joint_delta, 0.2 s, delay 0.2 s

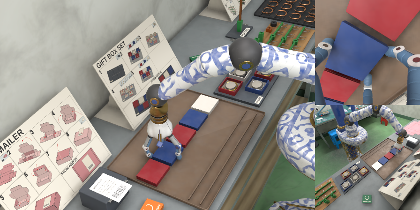R joints -36 63 -18 71 20 49 14, 581 249 20, 1 -1 -100, 100 0 1, 87, tips 0 -71 146, 36 22 147, -36 21 147. Torso joints 531. Base. Camera -44 1222 1172, 42 -65 -63, -86 -50 -6

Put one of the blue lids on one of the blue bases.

R498487498504497508501485t500508502i499498500m501497500 B500500500
